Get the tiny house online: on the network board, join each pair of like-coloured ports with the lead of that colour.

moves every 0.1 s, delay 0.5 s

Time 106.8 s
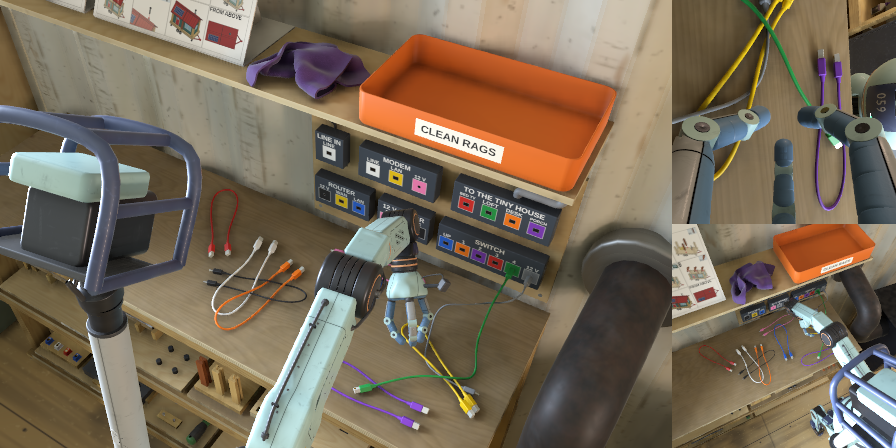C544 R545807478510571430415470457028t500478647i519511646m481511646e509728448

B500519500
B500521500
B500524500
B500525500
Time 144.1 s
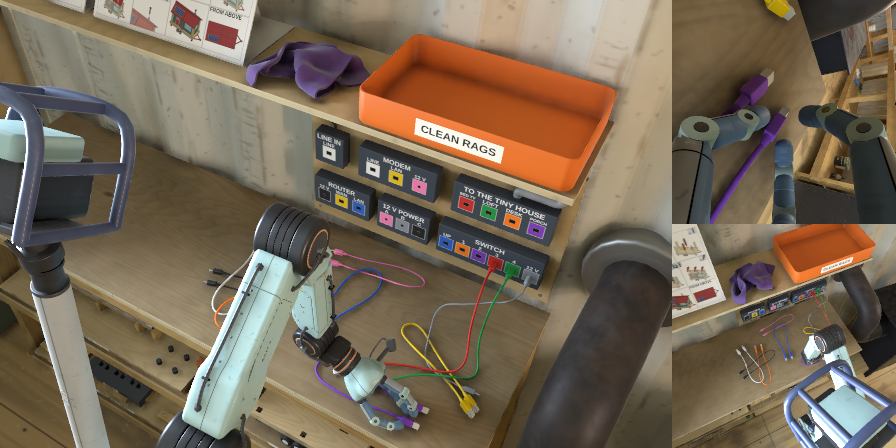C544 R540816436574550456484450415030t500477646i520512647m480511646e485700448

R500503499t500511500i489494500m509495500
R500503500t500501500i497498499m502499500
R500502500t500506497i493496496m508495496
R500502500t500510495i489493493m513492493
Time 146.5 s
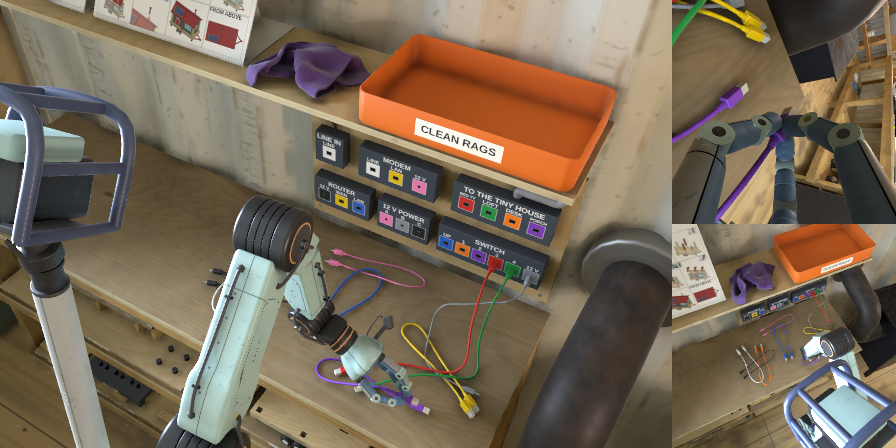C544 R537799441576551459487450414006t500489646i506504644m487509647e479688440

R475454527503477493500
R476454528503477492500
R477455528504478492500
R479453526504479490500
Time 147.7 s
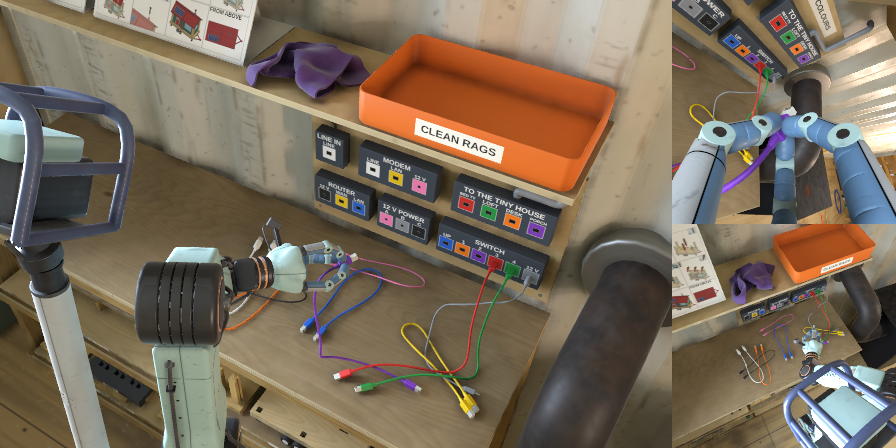C544 R505734473587521544549450428005t500489646i505503644m488508647e456662384

R528486502490506482500
R535509497485509484500
R537522493481509486500
R536531492479509488500
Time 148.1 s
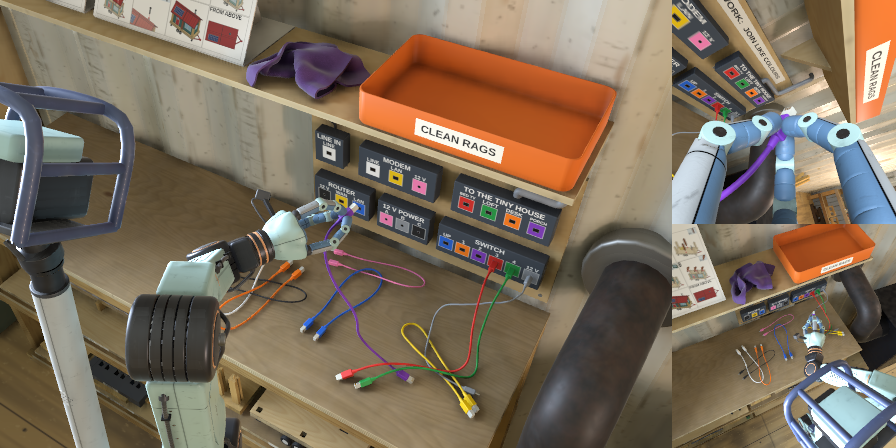C544 R506708477585497553542443429005t500489646i505503644m488508647e456663372

R534535496478508490500
R533540502477506491500
R532544505476504492500
R532548507476503492500
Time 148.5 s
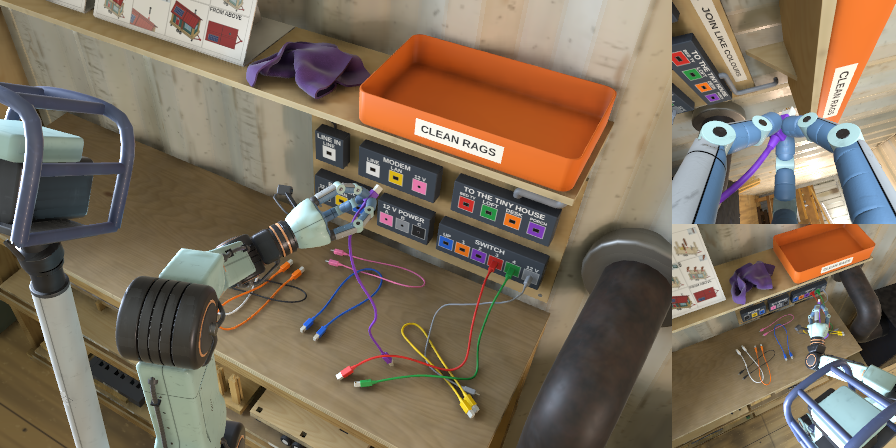C544 R518703477587484547519424438005t500490646i505503644m488508647e454662377

R531550509477502493500
R529550511478500495500t500510494i492495495m516489490
R528552512479499496500t500512493i491495494m517489489
R526552514481498496500
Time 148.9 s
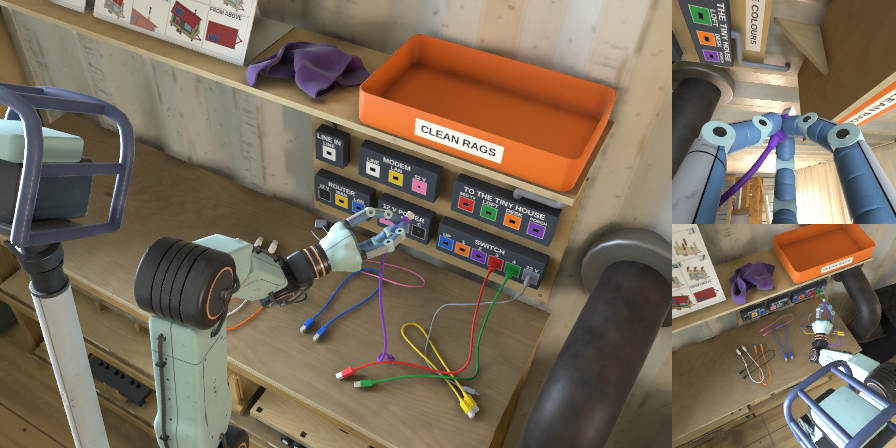C544 R533719476589485543500406467005t500489646i505503644m488508647e456663393

R524552515483497497500
R521554515485496498500t500511494m517488489
R519555514486496498500
R519554515488496498500
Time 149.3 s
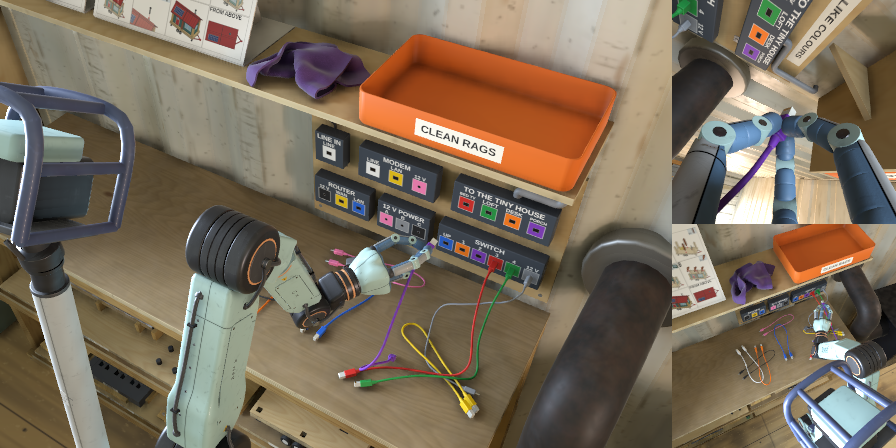C544 R547741481588491546490401501005t500489646i505503644m488508647e468670414

R521552517490496498500
R525543522493497498500
R530528529496498498500
R529514533
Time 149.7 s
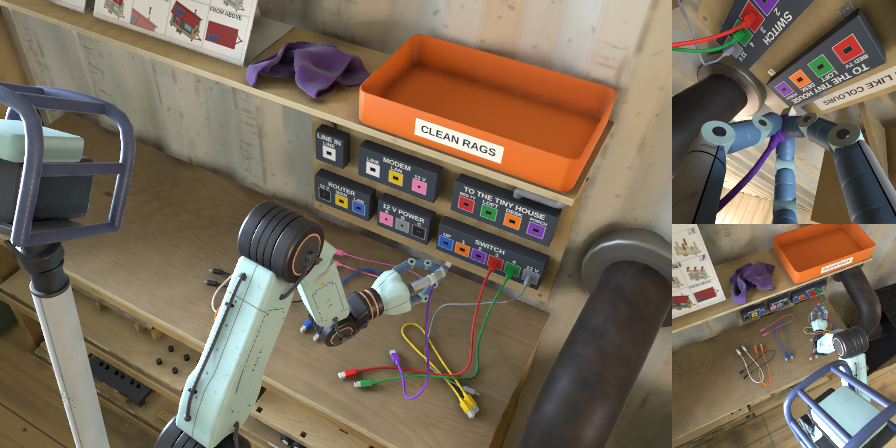C544 R557765488586499551484405525005t500490646i505503643m488508647e483683430

R523504533500499499500
R517499530
R513498525
R507498517
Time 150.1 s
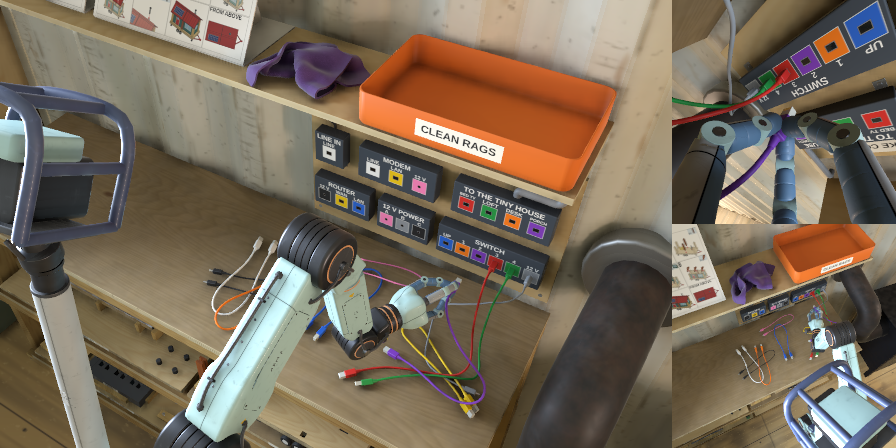C544 R567786497584502555479409536005t500490646i505503643m488508647e496700442

Rt500509495i494496496m516490490
R500499501t500507496i496497498m513491492
hold
Rt500508496i496498498
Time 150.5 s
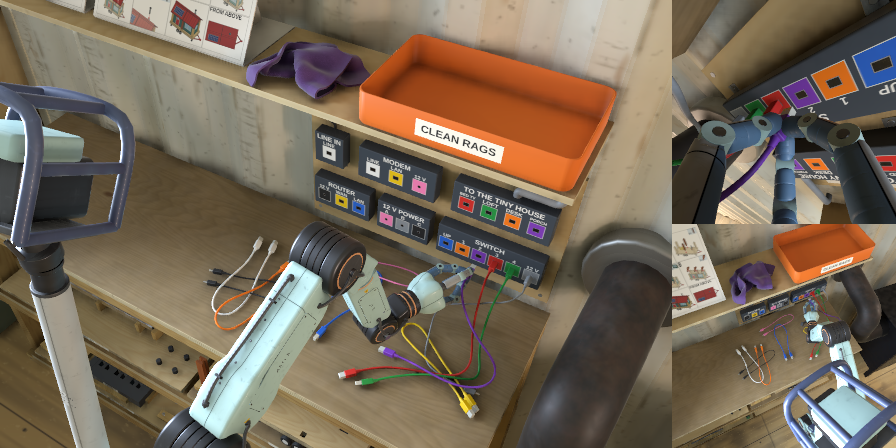C544 R577788510583501556477410537005t500490646i505503643m488508647e500709446

hold
R501500502m512492493
R503500506499498501500t500507496i497499498
R504500507499497501500t500507497i497499499m511492494
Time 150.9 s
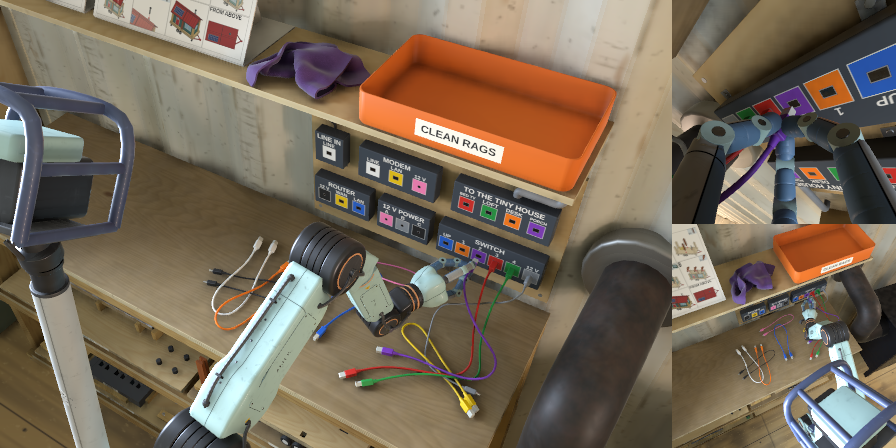C544 R578788513583502556477410537005t500489646i505503644m488508647e500710447

R503500505499498501500
R502500502
R502499501i498499499
R502499501
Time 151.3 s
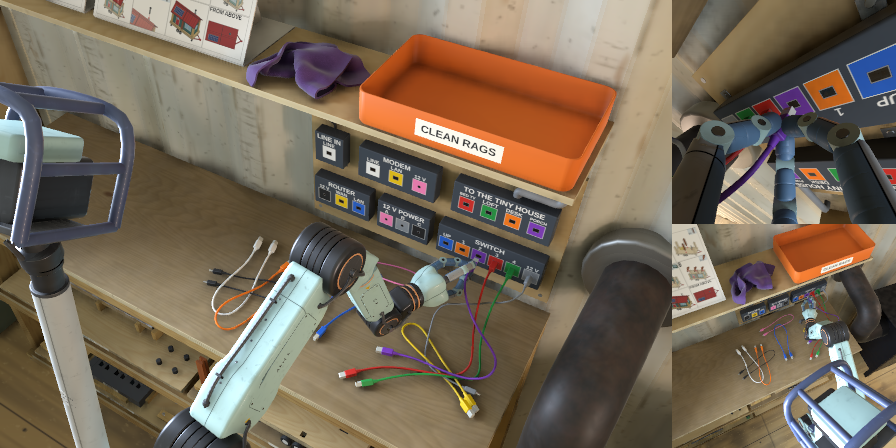C544 R579788514583502556477410537005t500489646i505503644m488508647e500711447

R502499502i497499498m511492493
R503500502t500508496i496498498m512491493
R503500503i495497497m514491491
R503500503t500509495m514490491
